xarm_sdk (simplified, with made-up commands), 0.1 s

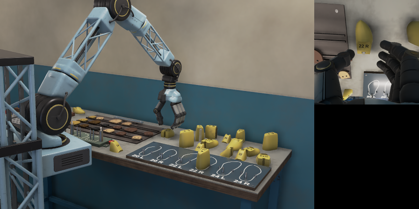R 748 87 77, -1 -1 -100, 30 -95 0, 61, tips 0 -43 176, 30 41 178, 0 41 178, -30 41 178. Base. Camera -521 -1236 594, 65 72 -23, 75 -66 3
arm.set_servo_cartesian([748.4, 87.0, 77.3, 179.7, 0.7, 17.6])
arm.set_gripper_position(343)
arm.move_thumb(0.0, -43.2, 176.1)
arm.move_index(30.3, 41.0, 177.8)
arm.move_middle(0.0, 41.5, 178.2)
arm.move_ring(-30.3, 40.9, 177.9)
base.move(0.0, 0.0, 0.0)

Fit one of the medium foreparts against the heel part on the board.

arm.set_servo_cartesian([751.0, 90.9, 67.2, 179.8, 0.1, 17.6])
arm.set_gripper_position(344)
arm.move_thumb(0.0, -43.4, 176.2)
arm.move_index(30.3, 41.3, 177.8)
arm.move_middle(0.0, 41.8, 178.2)
arm.move_ring(-30.3, 41.3, 178.0)
